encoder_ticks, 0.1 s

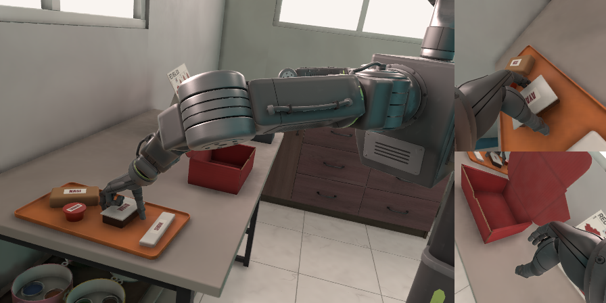R joints 87 41 -96 82 103 -47 -24, 597 -132 935, 0 0 -100, 52 85 0, 55, tips 13 6 105, 17 73 105, 3 73 105, -10 73 102, -23 73 92. L joints 86 77 -118 102 38 -44 82, 492 448 822, 0 0 -100, -90 -44 0, 81, tips 12 10 103, 20 -89 104, 5 -89 105, -9 -34 55, -17 -33 50. Torso joints 712. Base. Camera -159 830 1261, 63 -70 -34, -70 -70 12
3037,2518,954,2986,3223,1518,1774,55,13,6,105,17,73,105,3,73,105,-10,73,102,-23,73,92,3025,2927,711,3208,2477,1545,2980,81,12,10,103,20,-89,104,5,-89,105,-9,-34,55,-17,-33,50,712,0,0,2048

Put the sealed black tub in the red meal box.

3037,2518,954,2986,3223,1518,1774,55,13,6,105,17,73,105,3,73,105,-10,74,102,-23,75,92,3026,2927,711,3208,2478,1545,2980,79,12,3,104,20,-83,105,5,-86,105,-9,-34,55,-18,-33,50,712,0,0,2048
